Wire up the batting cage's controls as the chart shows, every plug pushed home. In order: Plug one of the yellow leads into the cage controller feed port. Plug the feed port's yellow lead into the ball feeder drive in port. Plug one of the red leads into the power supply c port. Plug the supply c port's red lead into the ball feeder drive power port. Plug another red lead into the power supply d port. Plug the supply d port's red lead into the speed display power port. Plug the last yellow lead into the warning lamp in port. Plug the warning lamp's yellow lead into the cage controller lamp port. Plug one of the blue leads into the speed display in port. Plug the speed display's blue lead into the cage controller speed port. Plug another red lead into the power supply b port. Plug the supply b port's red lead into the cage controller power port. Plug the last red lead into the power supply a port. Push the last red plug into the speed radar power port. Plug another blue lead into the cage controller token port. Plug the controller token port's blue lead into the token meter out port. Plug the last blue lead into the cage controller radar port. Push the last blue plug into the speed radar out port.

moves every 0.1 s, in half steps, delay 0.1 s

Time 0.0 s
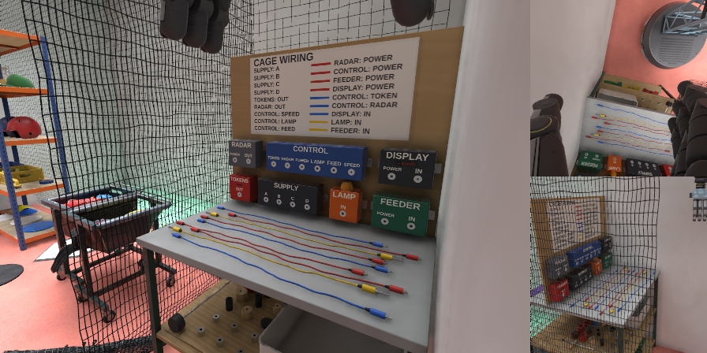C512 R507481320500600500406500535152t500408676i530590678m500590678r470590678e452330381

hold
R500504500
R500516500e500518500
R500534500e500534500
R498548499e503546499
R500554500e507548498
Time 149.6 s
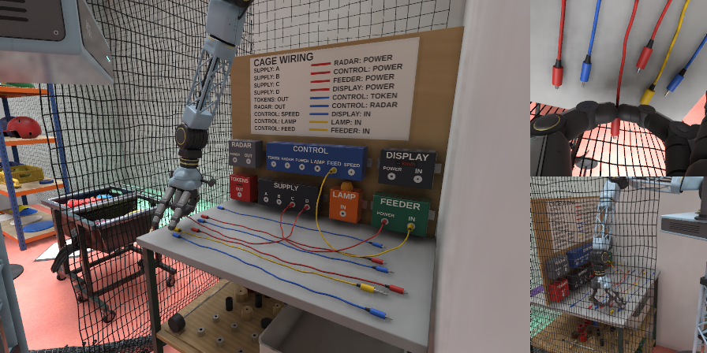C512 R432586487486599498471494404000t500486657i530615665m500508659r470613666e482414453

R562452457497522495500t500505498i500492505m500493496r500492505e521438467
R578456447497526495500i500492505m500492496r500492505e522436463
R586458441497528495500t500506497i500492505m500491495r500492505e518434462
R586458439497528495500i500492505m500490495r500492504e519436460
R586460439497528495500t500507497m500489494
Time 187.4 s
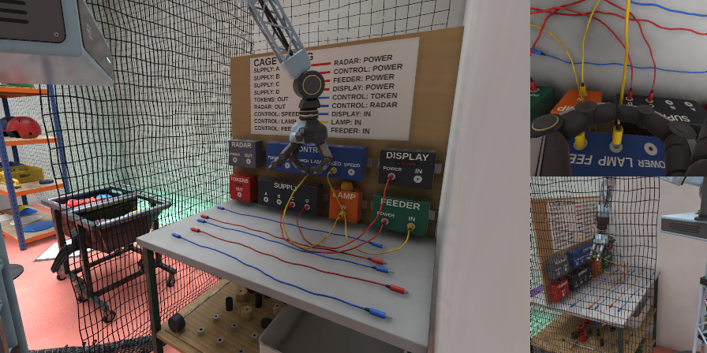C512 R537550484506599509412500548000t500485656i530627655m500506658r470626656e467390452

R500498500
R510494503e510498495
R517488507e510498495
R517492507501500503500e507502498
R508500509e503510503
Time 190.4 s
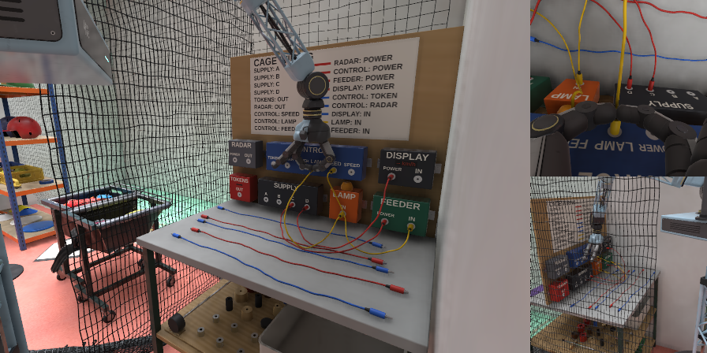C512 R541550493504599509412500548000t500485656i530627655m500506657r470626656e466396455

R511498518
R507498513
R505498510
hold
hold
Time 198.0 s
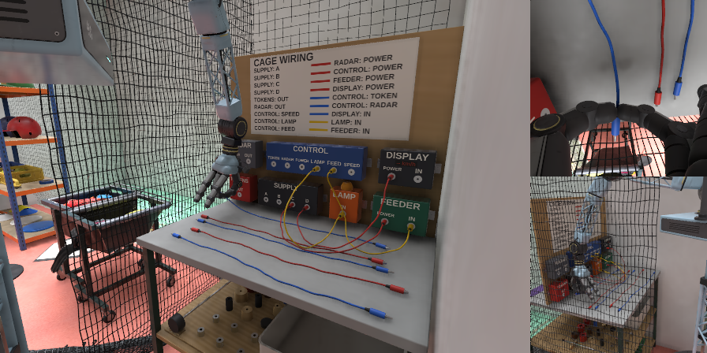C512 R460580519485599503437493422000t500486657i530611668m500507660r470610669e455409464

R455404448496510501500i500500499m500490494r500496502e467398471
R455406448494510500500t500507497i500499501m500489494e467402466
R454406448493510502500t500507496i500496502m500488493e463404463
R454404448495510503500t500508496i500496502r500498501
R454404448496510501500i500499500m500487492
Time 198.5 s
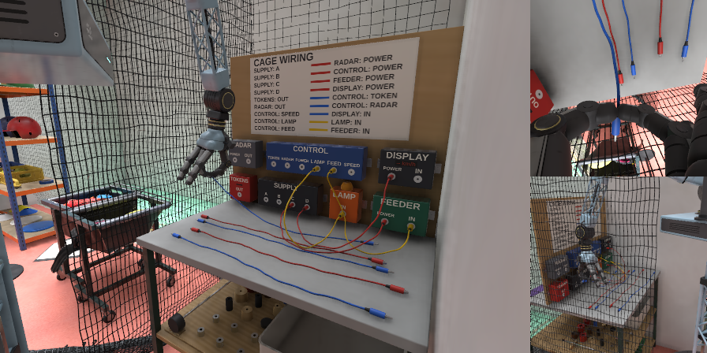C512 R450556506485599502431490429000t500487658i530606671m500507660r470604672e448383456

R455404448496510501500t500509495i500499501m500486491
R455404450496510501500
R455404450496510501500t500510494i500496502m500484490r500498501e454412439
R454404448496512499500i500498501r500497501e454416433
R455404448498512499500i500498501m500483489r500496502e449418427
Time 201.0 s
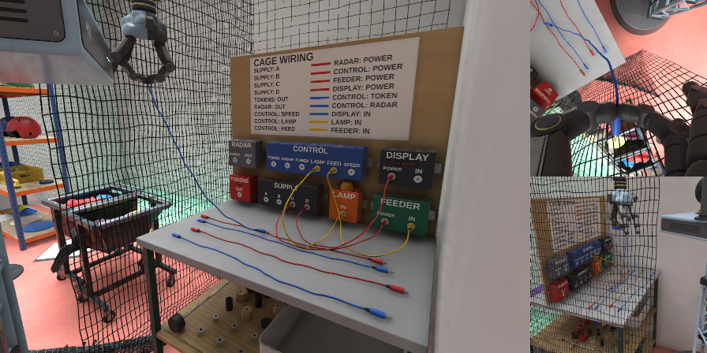C512 R417480463491600505411494455000t500487658i530595676m500507661r470595676e413321387

hold
R508520540497508501500e488518551
R517540581497514501500e469538597
R514552597497512501500e455548610
R504546581e453546590
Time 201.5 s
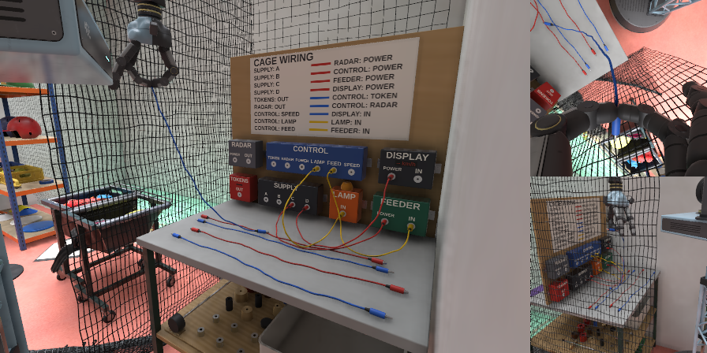C512 R419484471491600504409493460000t500487658i530595676m500507661r470595676e411325397

R494538553502502501500e456542568
R489532536e461534551
R488522524
R491508514t500511493i500499500m500482488r500502500
Rt500512492m500481487
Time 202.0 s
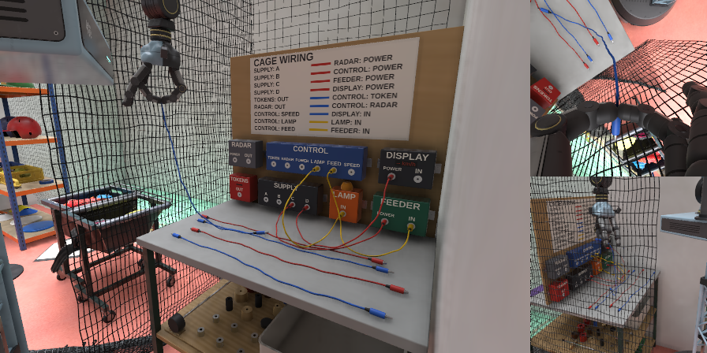C512 R419494484490599503408492461000t500487658i530595676m500507661r470590678e401334414

R492502506501506498500
R492502506
hold
Ri500507497r500508497
R492502504i500512494r500512495
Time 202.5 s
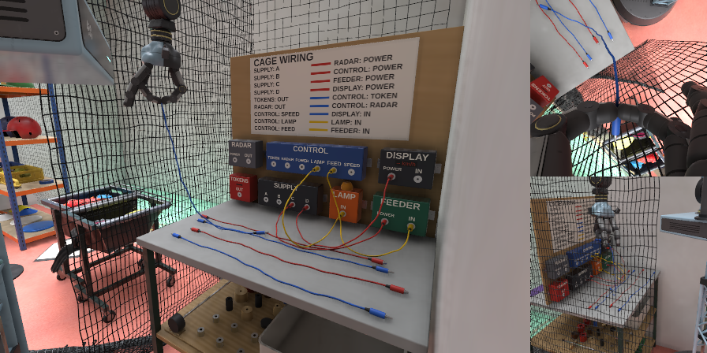C512 R419494485490599503409492459000t500487658i530594676m500507661r470589679e401334414

Ri500511494
R492502504i500511493
Ri500511493r500512494
Ri500511493
Ri500511492
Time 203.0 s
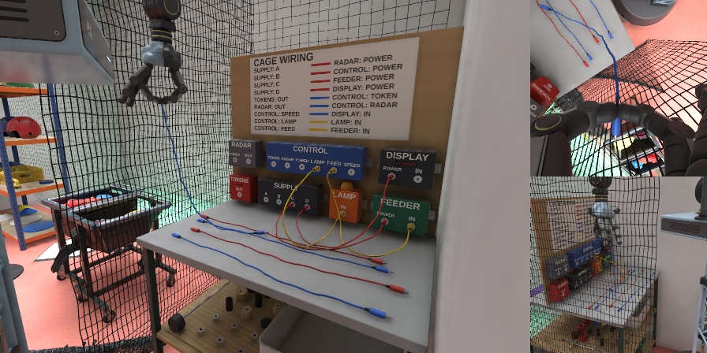C512 R419494485490599503409492460000t500487658i530611667m500507661r470590679e401334414

Ri500510492
Ri500509493
hold
hold
hold
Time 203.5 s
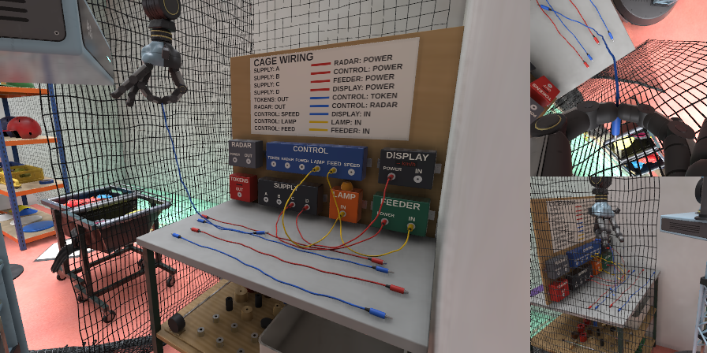C512 R419494485490599503409492460000t500487658i530626656m500507661r470590678e401334414

hold
hold
hold
hold
hold
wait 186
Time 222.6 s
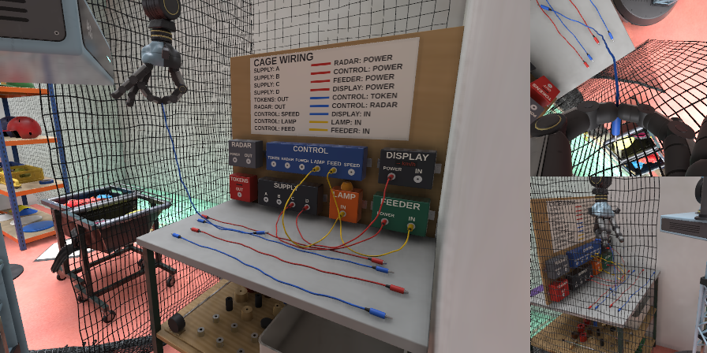C512 R419494485490599503409492460000t500487658i530625656m500507660r470590678e401334414

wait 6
R495482488500510500500
R499464470497512503500
R508448440494516506500i500503497
R521444414491518510500r500512494
R529444402490518512500r500511493
R529444400490516512500r500511493e557458407
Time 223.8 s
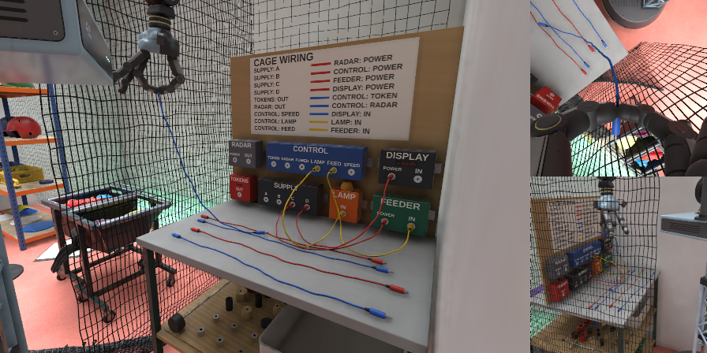C512 R421484472486599500406486470000t500487658i530626655m500507661r470604672e406326399

R527444400491514510500r500511493e561460400
R533446401491514510500r500511492
R545456405491516508500
R560468410492516506500
R578492424492514504500
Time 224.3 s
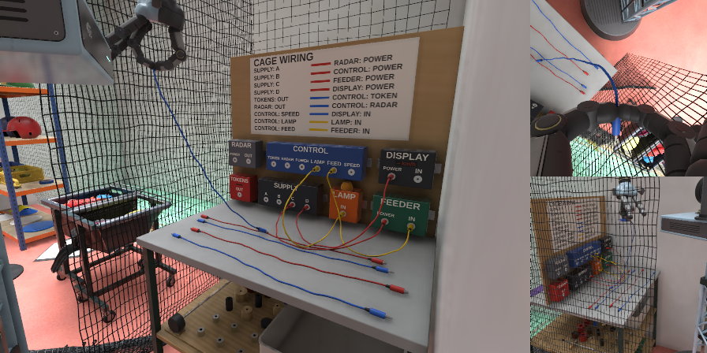C512 R429472450478597497404478483000t500487658i530627655m500507661r470618662e416319379

R596514442493514502500
R603534465494514498500
R605546481495516496500
R603552484495514494500
R605554487496514492500
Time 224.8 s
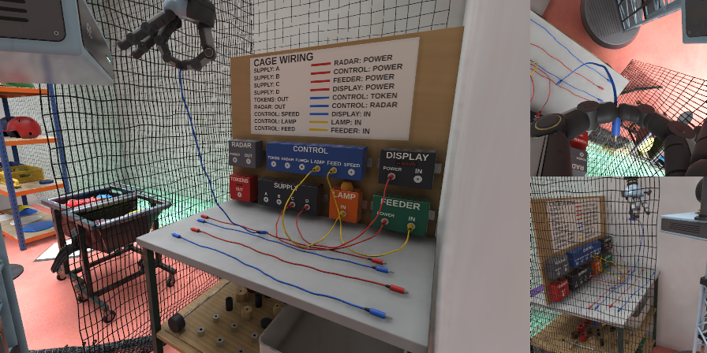C512 R453476438476597496403476497000t500487658i530627655m500507661r470620661e422320382

R604552489497514489500
R604552491498514487500
R602552488498514485500
R602552488498514485500
R604552489498514485500
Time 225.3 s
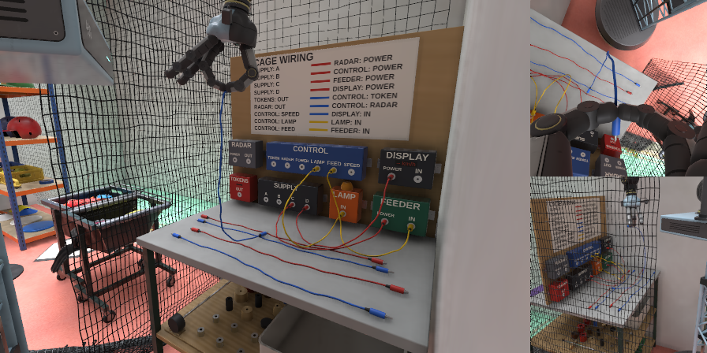C512 R479489435483599497402484510000t500487658i530627655m500507660r470620661e431328402

R604550491497512482500
R602552490497512482500
R602552490499512483500
R604552489501512484500
R604550489499512483500
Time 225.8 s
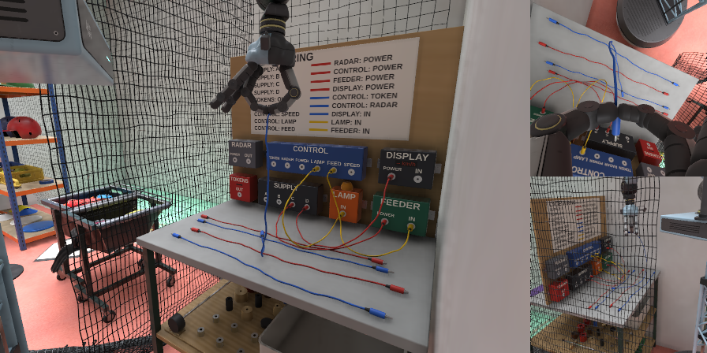C512 R509504432497600496403498522000t500487658i530627655m500507660r470620661e447342421

R602550488499512483500
R601550492500512485500
R604552491502510486500
R604552489502510488500
R604550489504510489500e577552508
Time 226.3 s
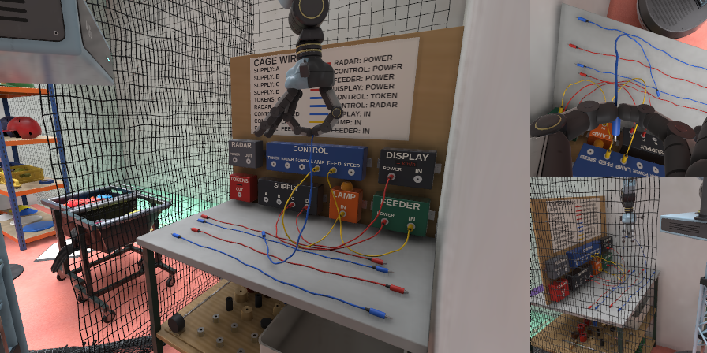C512 R533516430507600495405508531000t500487658i530627655m500507660r470620661e460353428

R604550491503510490500e582552499
R604550491505510491500e583556495
R604552491506510494500e582558494
R603552493506508495500e581560488
R605550493508508496500e581564483
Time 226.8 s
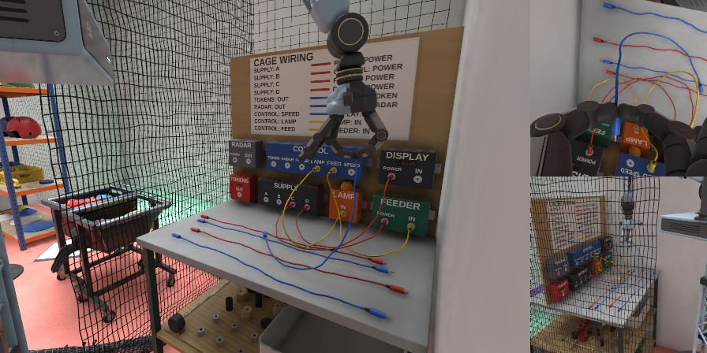C512 R562531428513599497410514541000t500487658i530627655m500507660r470620661e485372430

R606548498508508496500e577566482
R604546510509508497500
R602542528509508499500
R601538540509508499500
R586536546507506498500
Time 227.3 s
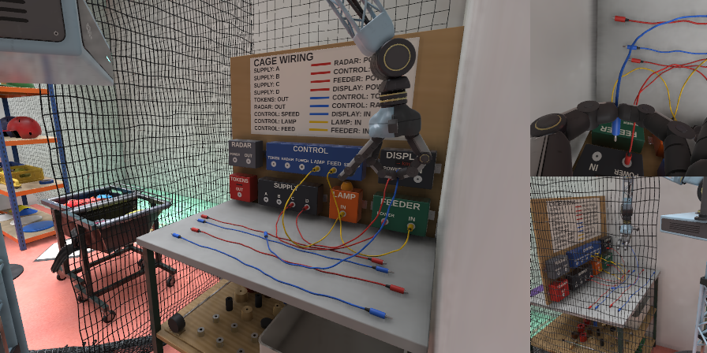C512 R589543431514599501413512548000t500487658i530627655m500507660r470620661e501392429

R569536547505504497500
R549534543e526562504
R532532537
R518520522
R505508510
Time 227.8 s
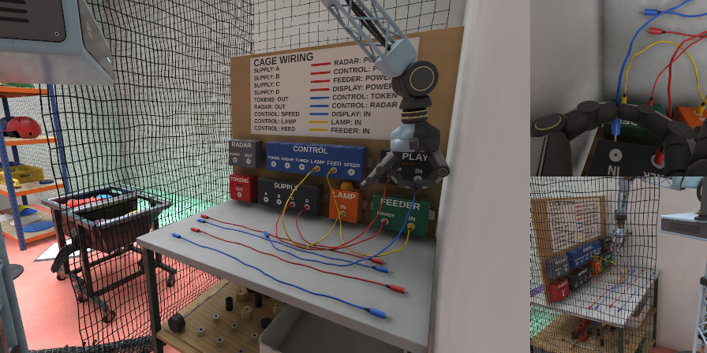C512 R603552440514599503415511551000t500487658i530627655m500507660r470620661e506406430

hold
hold
hold
hold
hold
R500498500
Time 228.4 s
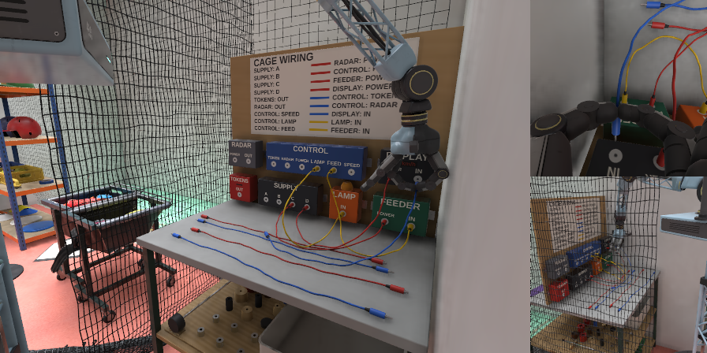C512 R603553442515599504415511551000t500487658i530627655m500507660r470620661e507407431

R500498500
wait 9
R508500513499498502500
R518500529
R522502538499496502500
R520502536
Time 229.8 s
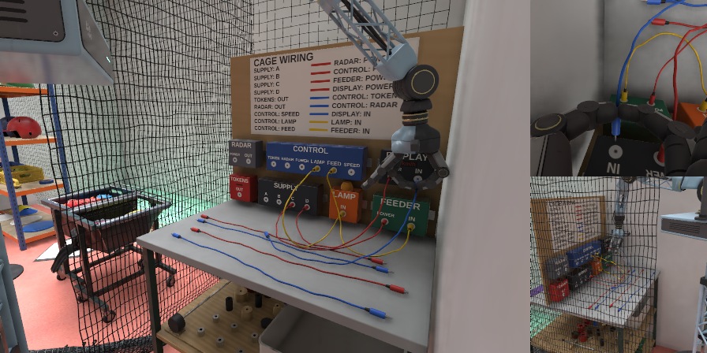C512 R605553445514599504414511550000t500487658i530627655m500507660r470620661e507410431

R516502524
R510504514502498501500
R506506508
R505502506
R503496505
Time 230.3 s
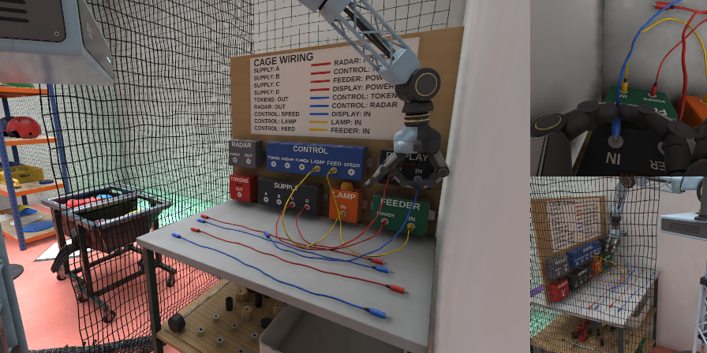C512 R608554450513599504413510548000t500487658i530627655m500507660r470620661e508415432

R500488506
R500482508
R500480508
R501480509
R501482511501500498500
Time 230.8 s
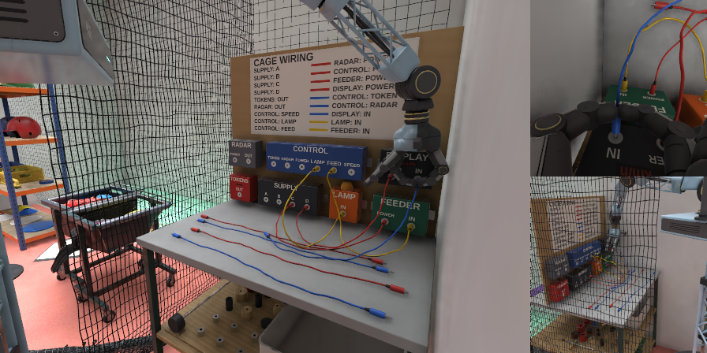C512 R608552451513599504413510548000t500487658i530627655m500507661r470620661e507414432

R504486514r500504497
R506492514
R508494515r500504497
hold
Rt500510493m500484489
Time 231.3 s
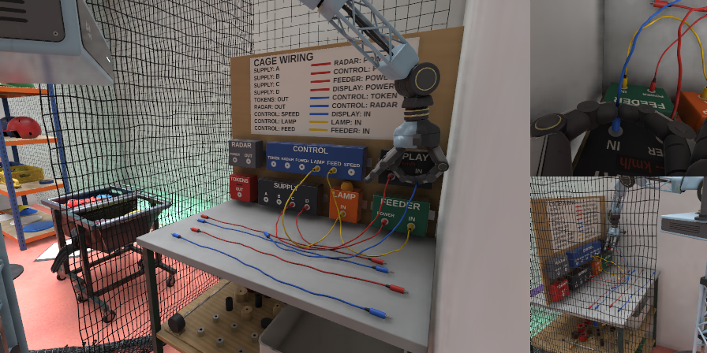C512 R609550452513599504413510548000t500487658i530627655m500508661r470624657e507414433

hold
hold
R503496509
R506496514
R509496519
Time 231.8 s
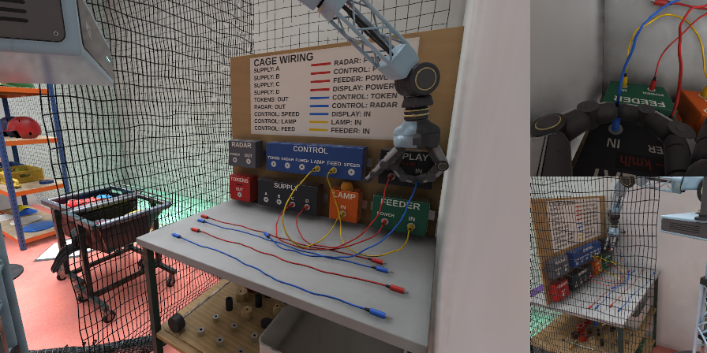C512 R609550453513599504413510548000t500487658i530627655m500508661r470625657e507415433

R509494519
R509494519
hold
R503496509
R499496504
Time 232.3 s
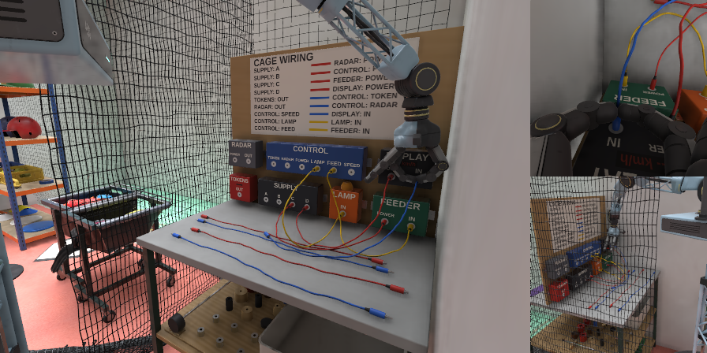C512 R609550453513599504413510549000t500487658i530627655m500508661r470625657e507415433

R497496501
hold
hold
R498498499t500502499i500498501m500502499
R495498496t500498499m500506499
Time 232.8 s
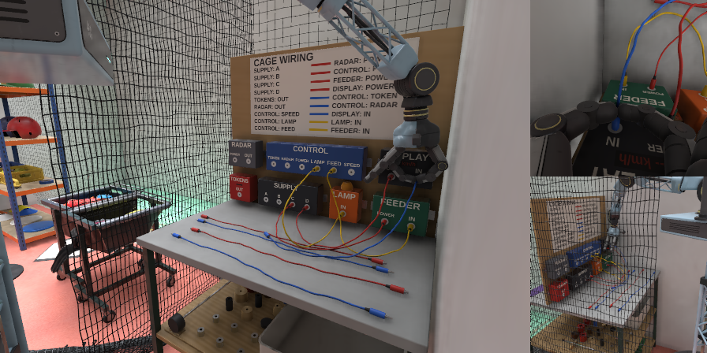C512 R609550453514599504413510548000t500487659i530627655m500508661r470625657e507414433

R489494488t500494499i500500499m500511499
R484488478t500493499i500503498
R479476468t500496500i500503497m500504500e494456492
R473468458i500504497e492442485
R464456449502496501500i500502498m500499500e492420472
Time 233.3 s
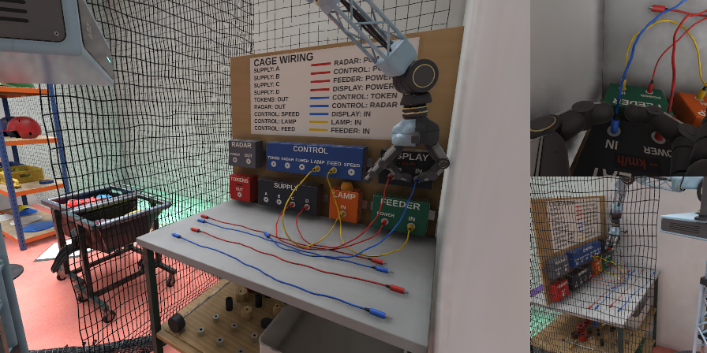C512 R606548449514599504413510548014t500481658i530623659m500518660r470625657e505409433

R452454445506492500500m500499500
R437460449511490497500
R416476459515486498500i500503497
R400496477515484498500
R394510490517482499500e518428409
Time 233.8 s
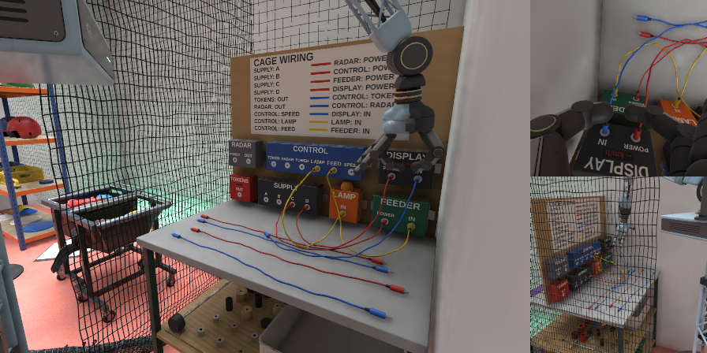C512 R592538437515598513410509542013t500481658i530622660m500517660r470625657e504385421

R393518500515482500500e527444402
R396518499514484502500e529460408
R399518502511484504500e525474422
R403518503510484503500e524484432
R410518505508486502500e521494448
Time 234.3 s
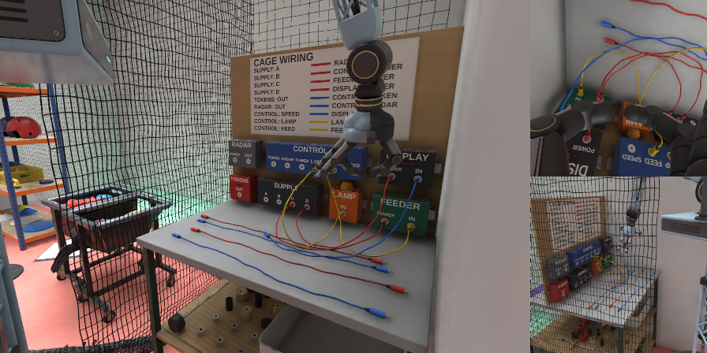C512 R565542436513596526405505530013t500481658i530622659m500517660r470625657e509371398

R418520508507488504500e522502457
R422520513505488506500e517506472
R420524521503486505500e510512495
R413528531501484504500
R408534545498484506500
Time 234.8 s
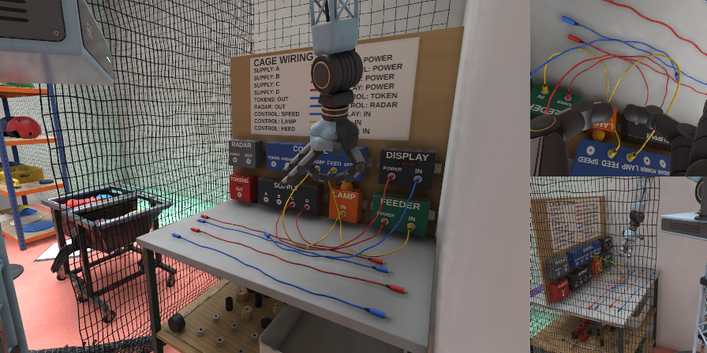C512 R543547438507595531402501519013t500481658i530622659m500517660r470625657e514371388

R409538555496484505500
R414540559494484506500
R418540562490482505500e501536542
R421542565488482505500e523548514
R420542567486484504500e539560497
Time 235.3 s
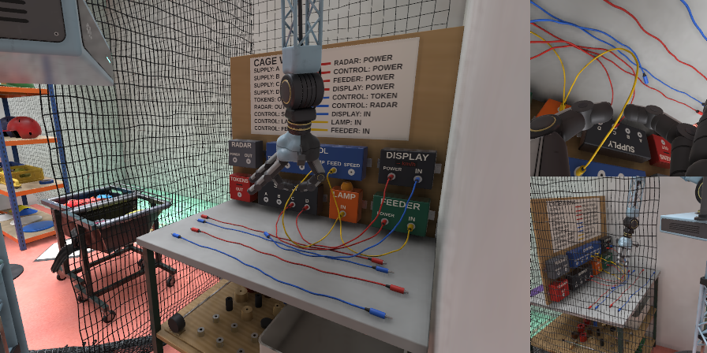C512 R518557453498596526400497502013t500481658i530622659m500517660r470625657e511380406

R429550559486484504500e545574497
R441562548486484504500e538586512
R458578533489486503500e526588529
R478586518493492502500e513584540
R494578506497496501500e502566540
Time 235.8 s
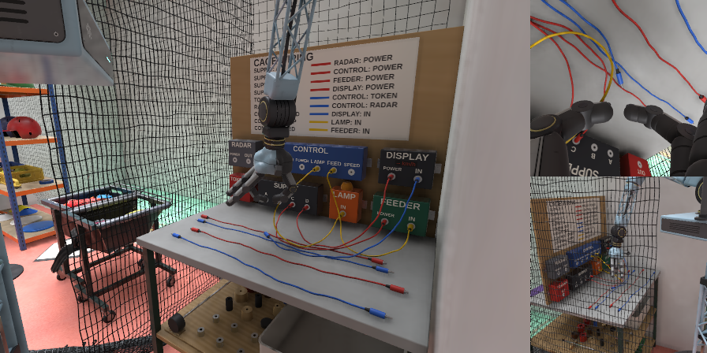C512 R503571465493599515401494490013t500481658i530622659m500517660r470625657e518397409

R500566500e502554528
R503542499e501534517
hold
hold
hold
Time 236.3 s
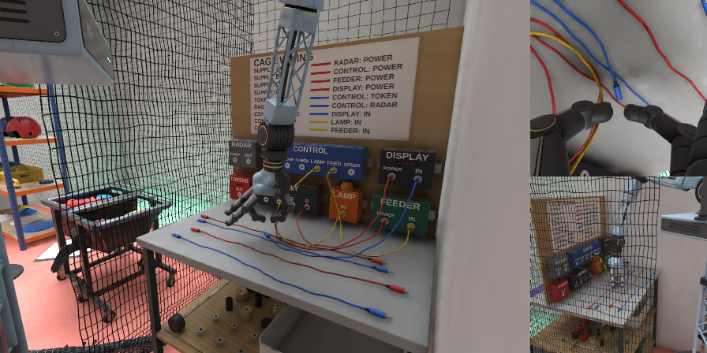C512 R502585466492599513401493488013t500481658i530622659m500517660r470625657e520409414

R501500498500502500500m500501500
R501500498498508499500t500496500m500504500
R500500500496516501500t500493500m500508500
R500498500496524501500t500490500m500510500
R502500501496528501500t500488501m500511500
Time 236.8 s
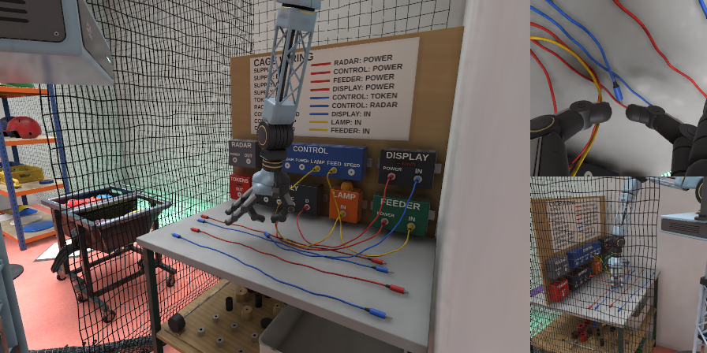C512 R502585466492599512400493494020t500478658i530622659m500521660r470625657e518408416

R500498500496528501500t500489500m500510500
R500500500496530501500
R501500498496530501500
R501500498498530499500
R501498498498530499500
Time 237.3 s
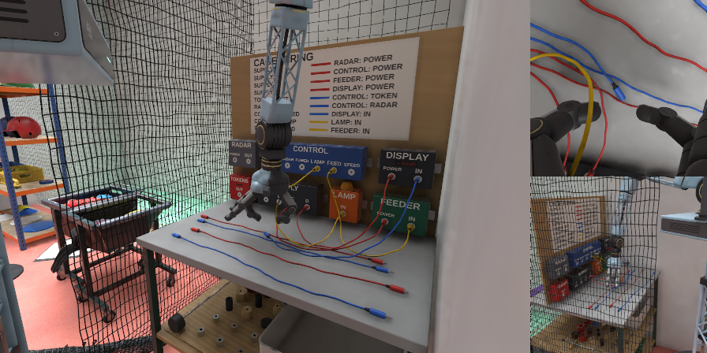C512 R503585466495599510402493520045t500465658i530622659m500533660r470625657e513406423

R500498500500530500500
R501500498500530500500
R501500498501528498500
R498500499503528499500
R498500499503530499500
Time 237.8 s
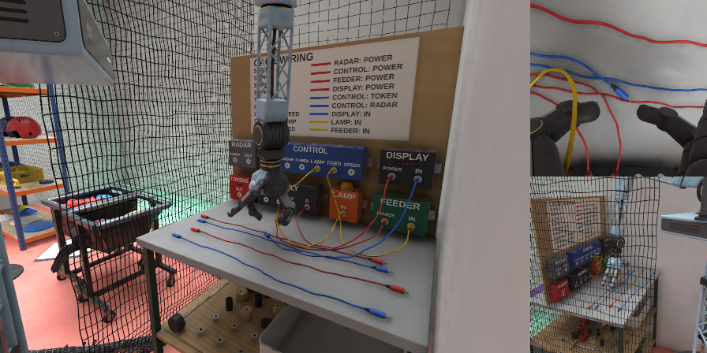C512 R503585465498599511411493546047t500464658i530622659m500534660r470625657e500402435

R501500498503530497500
R503498499503528497500
R500498500503522497500
R501500498503518497500
hold
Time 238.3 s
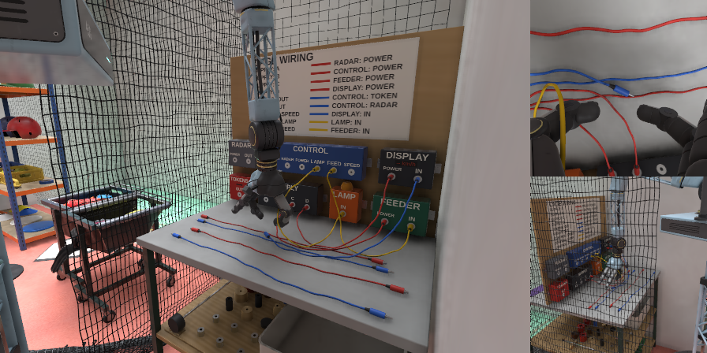C512 R503585465503599514425493566047t500464658i530622659m500534660r470625657e486402447

hold
R500500500
hold
hold
hold
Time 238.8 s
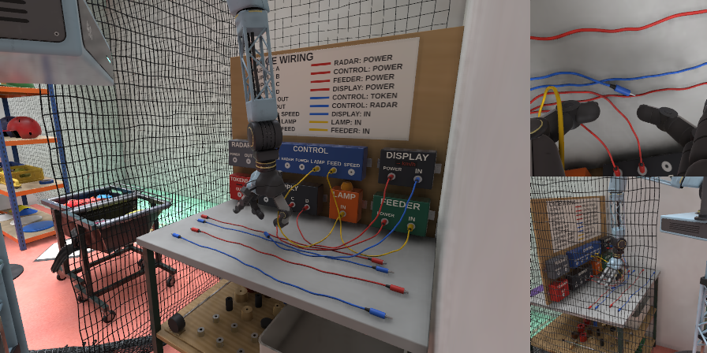C512 R504585465504599515428493569047t500464658i530622659m500534660r470625657e482402449

R507500498t500496506m500504506
R512500495t500492511m500508511
R516500495t500491514m500510515
R514500494t500491512m500510512
R514498494t500491508m500509507
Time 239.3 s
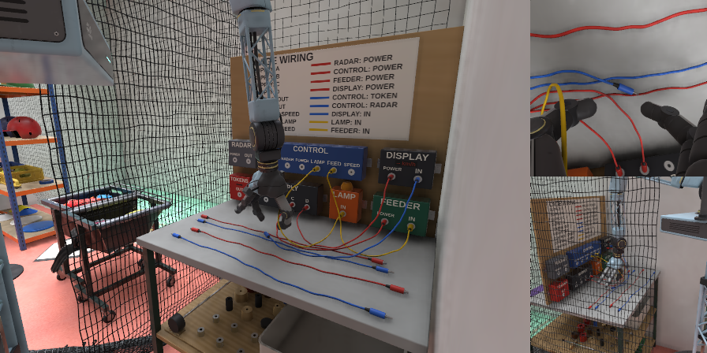C512 R505585464505599515428493569063t500457668i530622659m500543671r470625657e484402448

R514498494t500490503m500509502
R516498495t500490501m500510501
R516496495t500489499m500511500
R516492497t500491500m500509500
R513488498
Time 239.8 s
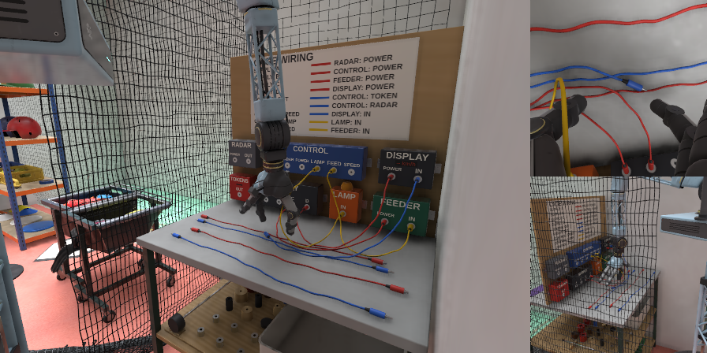C512 R509585463504599515428493569095t500441676i530622659m500558678r470625657e489402445

R511484499t500497500
R509480499
R506478500
R504478499
hold
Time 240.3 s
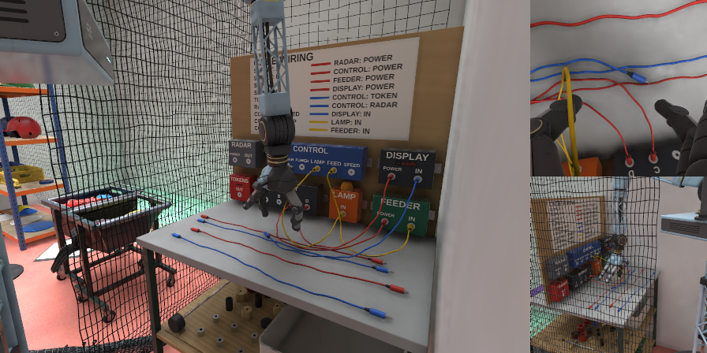C512 R512581463505599515428493569105t500435676i530622659m500563678r470625657e492398440

R500494500
hold
hold
R497494476t500503500i500502498m500498500e479494514
R492488451t500507500m500495500e466486521
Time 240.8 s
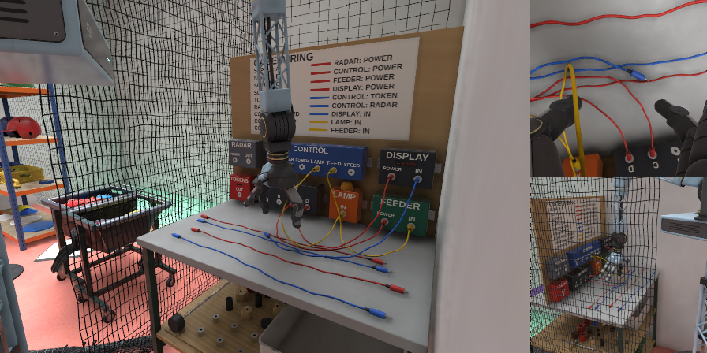C512 R512579463504599515428493569105t500435676i530622659m500563678r470625657e493396438

R482482438t500510500m500492500e459484525
R474478435t500510500m500490500
R467476437m500489500
R461476444t500505500m500489497
R461482458496492499500t500505500m500489491
